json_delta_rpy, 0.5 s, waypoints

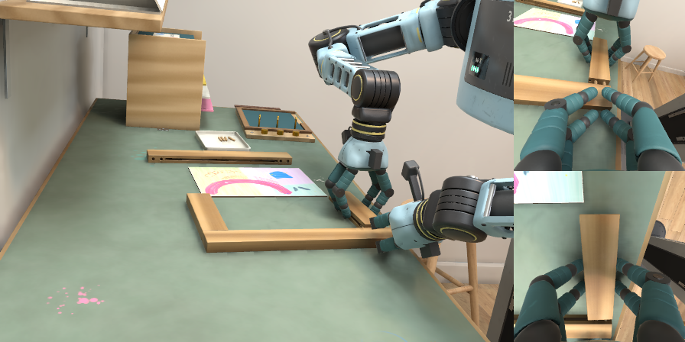R 288 -70 16, 0 0 -100, -99 -14 0, 35, tips 19 -25 130, 19 26 131, -19 26 131, -19 -25 130. L 271 70 29, 3 -84 -54, -98 -14 17, 4, tips 19 10 131, 19 -10 131, -19 -9 131, -19 9 131. Base. Camera 641 898 396, -16 -94 -31, -99 13 10

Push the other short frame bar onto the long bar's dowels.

{"right": {"position": {"x": -1.6, "y": 12.7, "z": 0.1}, "rotation": {"roll": 0.0, "pitch": -0.1, "yaw": 0.0}, "grip": 0.18, "thumb": {"thumb_x": 0.0, "thumb_y": 28.2, "thumb_z": -12.1}, "index": {"index_x": 0.0, "index_y": -44.8, "index_z": -26.8}, "middle": {"middle_x": 0.0, "middle_y": -44.8, "middle_z": -26.8}, "ring": {"ring_x": 0.0, "ring_y": 42.8, "ring_z": -24.7}}, "left": {"position": {"x": -1.0, "y": -0.8, "z": -2.9}, "rotation": {"roll": 0.0, "pitch": 0.4, "yaw": -0.1}, "thumb": {"thumb_x": 0.0, "thumb_y": -0.3, "thumb_z": 0.1}, "index": {"index_x": 0.0, "index_y": 0.1, "index_z": 0.5}, "middle": {"middle_x": 0.0, "middle_y": -3.5, "middle_z": 1.4}, "ring": {"ring_x": 0.0, "ring_y": 1.2, "ring_z": 0.7}}, "base": {"forward": 0.0, "left": -0.1, "turn_left": 0.0}}
